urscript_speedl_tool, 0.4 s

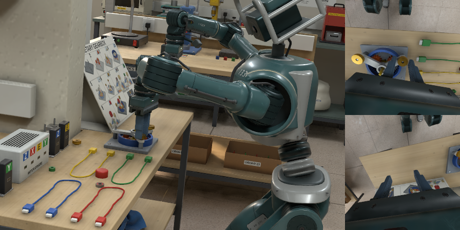R 34 402 2014, 0 100 0, -18 0 -98, 60. L -46 514 1669, -1 100 0, -37 0 -93, 33. Base. Camera 574, 2 26 97, 100 -9 0

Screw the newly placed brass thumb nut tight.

speedl(in_tool([0.000, 0.000, 0.000, 0.00, 0.00, 0.00]), a=5) # right
rq_move(116) # right
speedl(in_tool([0.000, 0.000, -0.001, -0.02, 0.00, -2.00]), a=5) # left
rq_move(179) # left
set_base([0.000, 0.000, 0.000])
